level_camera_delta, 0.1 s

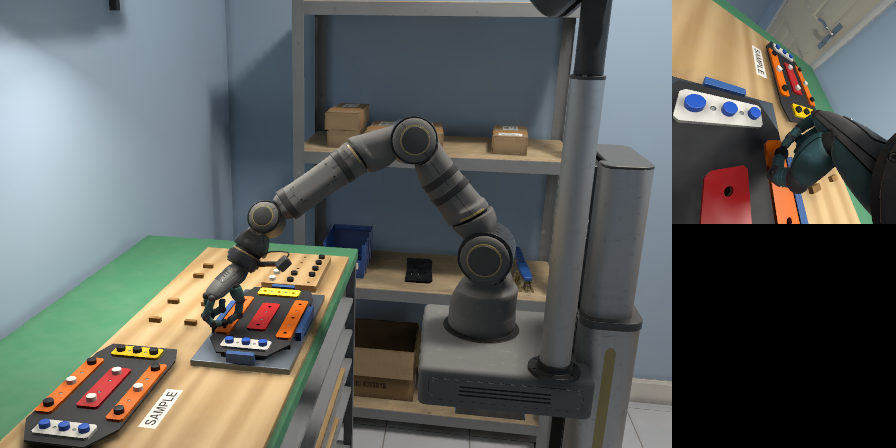R -206 563 1167, 0 100 0, -81 0 -58, 5, tips 15 26 90, 15 50 91, 6 37 54. Base. Camera 608, 0 30 96, 100 -1 0

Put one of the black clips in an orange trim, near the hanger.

R500503499500500500495t500503499i500497498m500501499 B500500500
